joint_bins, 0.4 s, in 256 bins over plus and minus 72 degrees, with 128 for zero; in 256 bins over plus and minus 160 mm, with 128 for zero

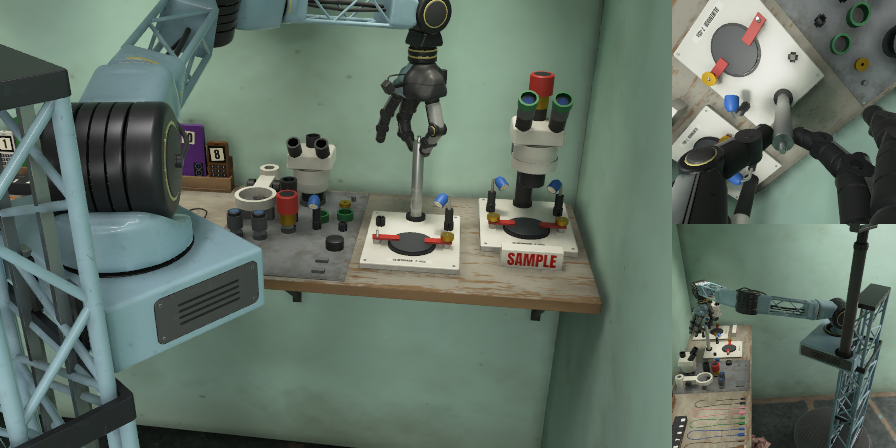R joints -48 78 -76 68 -107 -82 82, 868 234 188, 0 0 -100, 17 99 0, 18, tips 0 -23 175, 30 94 177, 0 18 178, -30 95 177. Torso joints 604. Base. Camera -305 -753 717, 62 66 -43, 73 -69 -1

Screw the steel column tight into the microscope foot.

128 129 126 128 130 127 167 5 128 128 128 128 128 128 128 128 128 128 128 128 128 128 128 128
